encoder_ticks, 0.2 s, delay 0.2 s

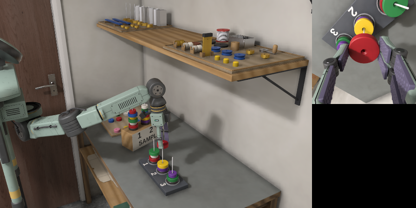R joints 68 109 -79 52 -85 104 -151, 722 -431 175, 7 -8 -99, 68 74 0, 48. Torso joints 575. Base. Camera 206 -1404 822, 41 82 -39, 89 -45 -2
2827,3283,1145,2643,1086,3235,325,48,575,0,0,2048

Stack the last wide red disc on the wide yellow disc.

2851,3253,1138,2696,1080,3206,348,39,575,0,0,2048
